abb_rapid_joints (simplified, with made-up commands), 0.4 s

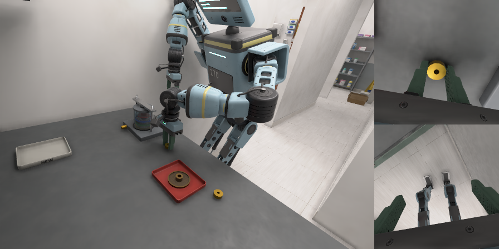R joints 160 -4 -147 122 -40 28 -115, 359 -71 118, 0 0 -100, 0 -100 0, 110. L joints 89 50 -82 96 76 -84 63, 499 294 20, 0 1 -100, 30 -95 -1, 29. Torso joints 466. Base. Camera 737 905 461, -41 -79 -46, -91 40 12
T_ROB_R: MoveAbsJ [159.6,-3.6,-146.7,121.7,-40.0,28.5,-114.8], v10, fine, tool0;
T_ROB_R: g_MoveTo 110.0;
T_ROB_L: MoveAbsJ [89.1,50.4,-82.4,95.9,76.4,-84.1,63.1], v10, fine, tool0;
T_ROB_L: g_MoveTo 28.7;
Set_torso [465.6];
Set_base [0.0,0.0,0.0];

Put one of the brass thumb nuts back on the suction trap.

T_ROB_L: MoveAbsJ [96.2,48.5,-80.2,97.7,81.5,-91.5,70.9], v200, fine, tool0;
T_ROB_L: g_MoveTo 0.0;
Set_base [0.1,0.2,0.0];
